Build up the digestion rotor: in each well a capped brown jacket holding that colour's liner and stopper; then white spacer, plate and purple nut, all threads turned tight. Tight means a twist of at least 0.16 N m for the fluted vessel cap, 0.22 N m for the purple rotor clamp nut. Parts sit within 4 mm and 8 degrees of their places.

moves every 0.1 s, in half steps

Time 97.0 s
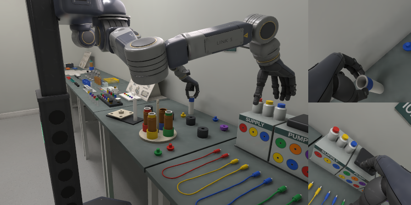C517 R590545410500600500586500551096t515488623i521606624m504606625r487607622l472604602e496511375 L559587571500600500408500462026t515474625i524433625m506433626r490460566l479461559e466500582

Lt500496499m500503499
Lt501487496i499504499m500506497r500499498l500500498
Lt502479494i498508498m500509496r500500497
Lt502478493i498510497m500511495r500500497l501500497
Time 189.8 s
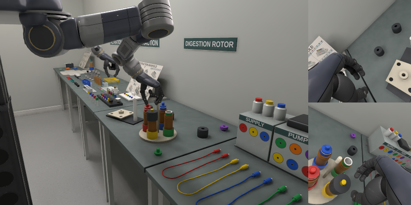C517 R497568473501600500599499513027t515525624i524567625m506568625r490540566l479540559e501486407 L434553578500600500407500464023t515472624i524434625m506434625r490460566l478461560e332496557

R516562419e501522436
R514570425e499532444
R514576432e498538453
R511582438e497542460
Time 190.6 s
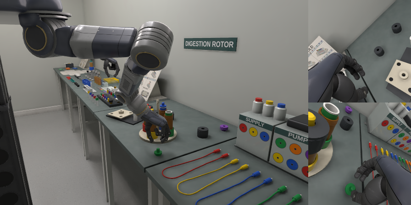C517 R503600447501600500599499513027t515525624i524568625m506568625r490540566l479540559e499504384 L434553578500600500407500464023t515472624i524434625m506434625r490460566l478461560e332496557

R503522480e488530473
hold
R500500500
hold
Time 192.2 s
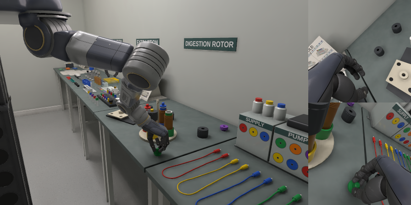C517 R503608446500600500599500513007t515532625i524554626m506555626r490540566l479540559e495516378 L434553578500600500407500464023t515472624i524434625m506434625r490460566l478461560e332496557

R500472500t501507498m500498499r500500499
R502444504t501512497i499497498m499496498r500500497l500500498e507462498
R505418514t501514496i499495498m499495497e509448504
R506402525t501512496r500500497l501500497e511438508
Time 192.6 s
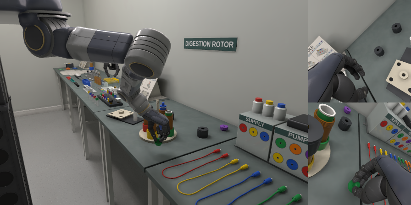C517 R504594448500600500599500513005t515535624i524555626m506555625r490540563l479540557e496508378 L434553578500600500407500464023t515472624i524434625m506434625r490460566l478461560e332495557

R511400536i498493497m500494497r500500497e511442516
R513402545r500500497l501500498e512444527
R517408553i498493498r500500497l500500498e512448537 Le500498500
R521416561e512456544
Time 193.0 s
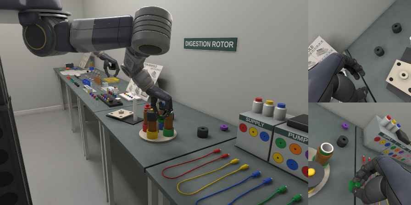C517 R508574459500600500599500513005t515534624i524554626m506555625r490540560l479540554e499496383 L434553578500600500407500464023t515472624i524434625m506434625r490460566l478461560e332495557

R524430574r500501497l500500498e513468560
R529448585
R531484591l500501498
R530516590500500500500r499501498
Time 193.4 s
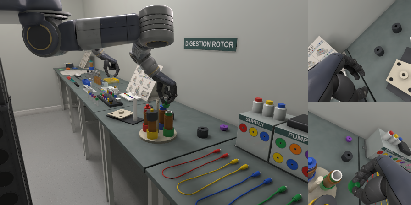C517 R514566478499600500599501513005t515534624i524554626m506555625r490541558l479540552e502492397 L434553578500600500407500464023t515472624i524434625m506434625r490460566l478461560e332495557

R523530573e504526574
R517530548e500520553
R510520520t500512497r500502499l500501499
hold
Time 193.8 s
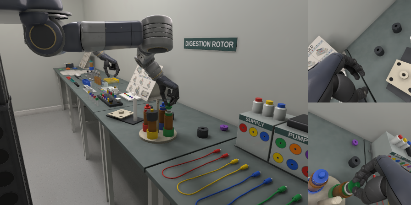C517 R517571488499600500599501513005t515534624i524554626m506555625r490542556l478541551e502497409 L434553579500600500407500464023t515472624i524434625m506434625r490460566l478461560e332495557

hold
hold
R498500499
R498500499
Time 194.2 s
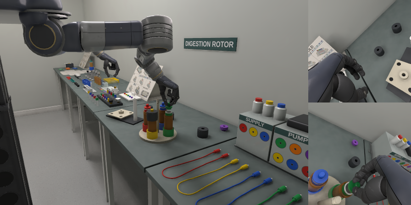C517 R517572488500600500599500513005t514534625i524554626m506555625r490543556l478542551e502497409 L434553578500600500407500464023t515472624i524434625m506434625r490460566l478461560e332495557

R500504497
R500510497503500500500
R498514496
R498516496
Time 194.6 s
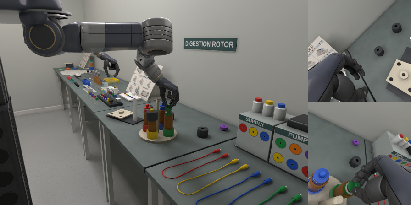C517 R517574488500600501599500513005t514534625i524554626m506555625r490543556l478542551e502499409 L434553578500600500407500464023t515472624i524434625m506434625r490460566l478461560e332495557

R500518497
R500518497
R498518499
R498522496
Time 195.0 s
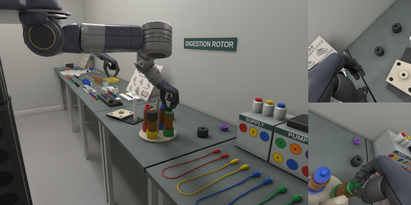C517 R517577488500600501599500513005t514534625i524554626m506555625r490543556l478542551e502501409 L433553578500600500407500464023t515472624i524434625m506434625r490460566l478461560e332495557

R498524496e500506507
R498528496e500508507
R500532497
hold
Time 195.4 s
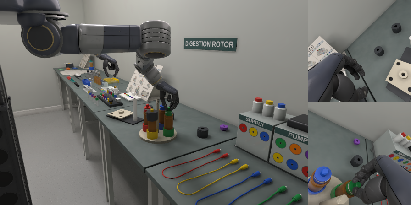C517 R517577488501600502599499513005t514534624i524553626m506555625r490543556l478542551e502501410 L433553578501600500407501464023t515472624i524434625m506434625r490460566l478461560e332496557

hold
hold
R498516496
R498504496t502509497i499496498m500496498
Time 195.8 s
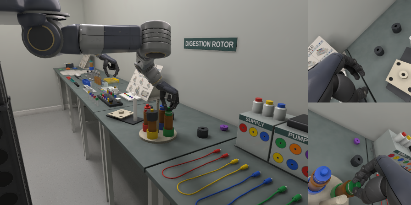C517 R517577488500600501599500513005t514534624i524553626m506555625r490543556l478542551e502501410 L433553578500600500407500464023t515472624i524434625m506434625r490460566l478461560e332496557

R500498497t500503499i500499499m500498499
R498496496t500499500i500501500m500501500
R496496495t500498500i500502500m500502500
Rt500497500i500503500m500504500
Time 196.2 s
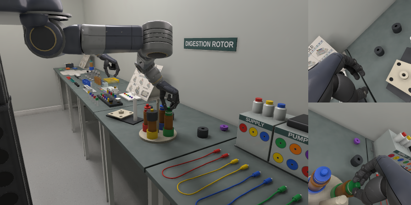C517 R517577488499600501599500513008t514532624i524555626m506556625r490543556l478542551e502501409 L434553579500600500407500464023t515472624i524434625m506434625r490460566l478461560e332496557

Rt500496500i500504500m500504500
R500498497t500494500i500511500m500509500r500498504l500498504
Rt501497500r500499504l500499503
Rr500498507l501498505
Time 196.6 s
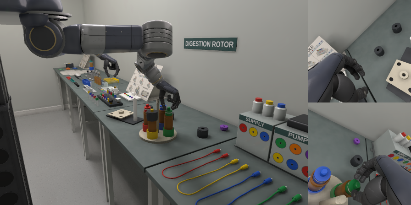C517 R517577488500600501599500513023t514527624i524566625m506566625r490542559l478540554e502500409 L434553579500600500407500464023t515472624i524434625m506434625r490460566l478461560e332495557

Ri500502500r500500504l501500503
R498498496r500500503l500500503
Rr500500502l500500502
R500498497r500500502
Rl500500501
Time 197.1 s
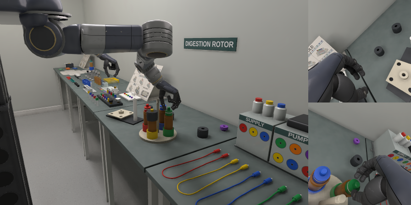C517 R517577487500600501599500513024t515527624i524567625m506566625r490541564l478540558e502500409 L434553578500600500407500464023t515472624i524434625m506434625r490460566l478461560e332495557

Rr500500501l501500501
R500484497r500499501
R500458497
R512446497500494500500l500499501e500466490
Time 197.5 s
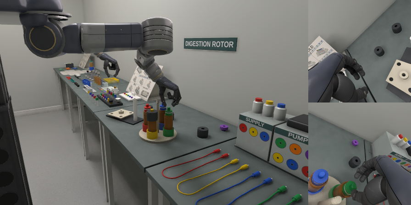C517 R517572488500600501599500513024t515527624i524567625m506566625r490540566l479540559e502498408 L434553578500600500407500464023t515472624i524434625m506434625r490460566l478461560e332495557

R534450498500486500500
R556478499500476500500t500492500i500508500m500509501
R573516500500468500500t500483500i500517500m500517501
R580542500500464500500t500484500i500516500m500516500e501530478
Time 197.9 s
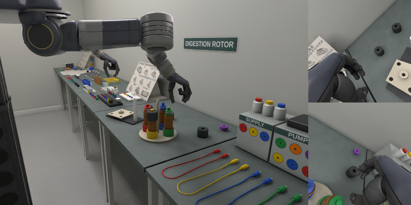C517 R528568488499600500595500530040t515520625i524575626m506575626r490540566l479539560e502496403 L434553578500600500407500464023t515472624i524434625m506434625r490460566l478461560e332495557

R583554500500464500500e500530490
R583560500501464498500e498540499
R582562502501464498500e497550508
R574570501501466498500e496558525
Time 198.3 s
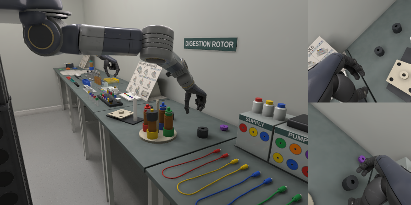C517 R549583489499600500582501557060t515510624i524584625m506584625r490540566l479539560e502504403 L434553578500600500407500464023t515472624i524434625m506434625r490460566l478461560e332495557

R567580501501468498500
R554576501501474498500
R536568499501484498500
R517546498501492498500
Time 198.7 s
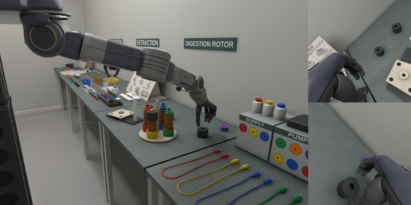C517 R559598489499600500572500570060t515509624i524584625m506584625r490540566l479539560e499518410 L434553578500600500407500464023t515472624i524434625m506434625r490460566l478461560e332495557

R504520498
hold
hold
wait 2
R497500498
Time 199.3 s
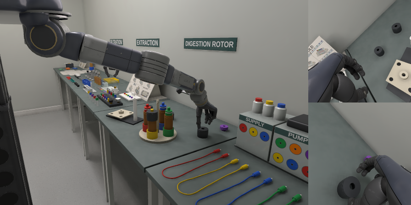C517 R560599490500600500571500570060t515509624i524584625m506584625r490540566l479539560e498521411 L434553578500600500407500464023t515472624i524434625m506434625r490460566l478461560e331495557

hold
hold
R497498498
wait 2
R497516498
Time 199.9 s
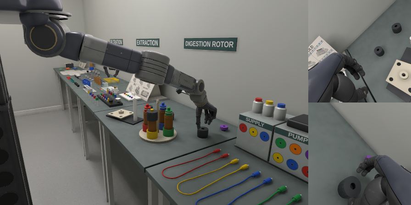C517 R560599490500600500571500570060t515509624i524584625m506584625r490540566l479539560e498521411 L434553578500600500407500464023t515472624i524434625m506434625r490460566l478461560e331495557

R497532498500498500500t500505500i500496500m500496500
R498538499t500512500i500488500m500488500
R498532499
R497518498t501506499i499498499m500498499l500501499
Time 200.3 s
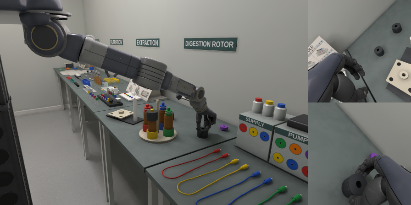C517 R560606490500600500571500571046t514515625i524576626m506576625r490540566l479539560e496525414 L434553578500600500407500464023t515472624i524434625m506434625r490460566l478461560e332495557

Rt502517497i499496499m500496498r500500497l501501498
Rt503528493i498490498m500491497l501500497
Ri499487498m500489497r500500497l501500497
Rt502528493i499484498m500486497r500500497
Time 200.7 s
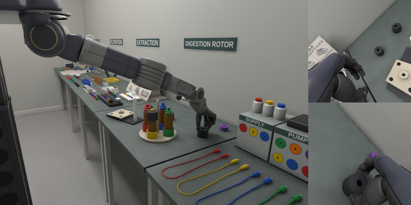C517 R559607490500600501571500571044t515519624i524578625m506578624r490540562l479539556e496526414 L434553578500600500407500464023t515472624i524434625m506434625r490460566l478461560e332495557

Rr500500497l501500498
R497500498r500500497l500500498
R497480498r500500497l500500498e508482496
R498452496
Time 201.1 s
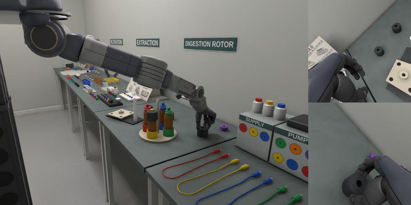C517 R559604490500600500571500571044t515518624i525577626m506577625r490540559l479539554e497524413 L434553579500600500407500464023t515472624i524434625m506434625r490460566l478461560e332495557

R500422497r500501498l500501498
R495402496
R488396496500494500500e517438470
R480398497500488500500r499501499l500501499
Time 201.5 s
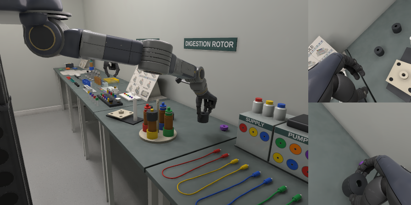C517 R558584489500600500569500573044t515518624i525577626m506577625r490541557l479540552e501513406 L434553578500600500407500464023t515472624i524434625m506434625r490460566l478461560e331495557

R467404497499482502500
R455412496499476502500
R446428495500470500500r500501499l500501499
R442442494500466500500e498480466
